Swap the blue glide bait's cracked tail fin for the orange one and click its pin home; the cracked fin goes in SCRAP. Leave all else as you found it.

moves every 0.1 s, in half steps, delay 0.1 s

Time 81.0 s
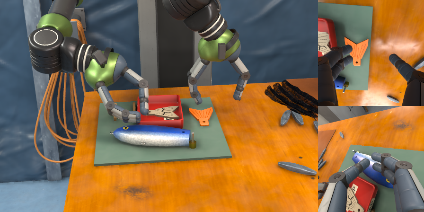C528 R487612453560556443420539454003t500489645i512509647m488510647e449547553 L530618481500600500600500504077t500548646i512454647m488454647e552552557

L500512502
L500516504i500498500
L502516504
L502516504
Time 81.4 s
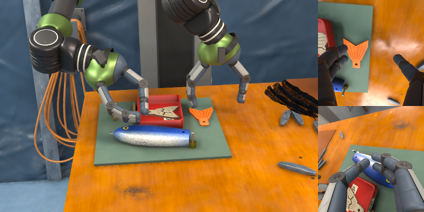C528 R487612453560556443420539454003t500489645i512509647m488510647e449547553 L530621482500600500600500504089t500554645i512448647m488447647e552552557

L502516502
L500514502
L500514502
L500512502
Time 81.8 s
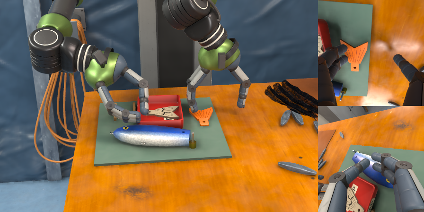C528 R487612453560556443420539454003t500489645i512509647m488510647e449547553 L531624482500600500600500504089t500554645i512447647m488447647e552551556

L502510502
L506506501
L512506503
L519504504
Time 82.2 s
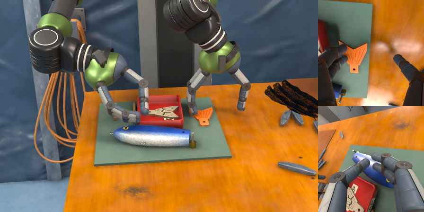C528 R487612453560556443420539454003t500489645i512509647m488510647e449547553 L531625482500600500600500504090t500554645i512446647m488446646e552551556

L523502503
L521498504i500503500m500503500
L517492504
L510488503i500504500
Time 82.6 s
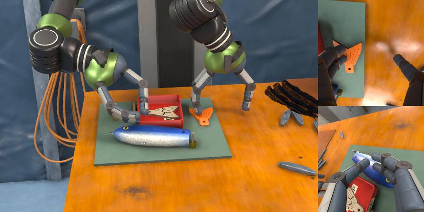C528 R487612453560556443420539454003t500489645i512509647m488510647e448547553 L534625482499600500600501504090t500554645i512446646m488446646e553552557

L504486502i500501500
L502490502m500500501
L500494502m500499500
Li500499500
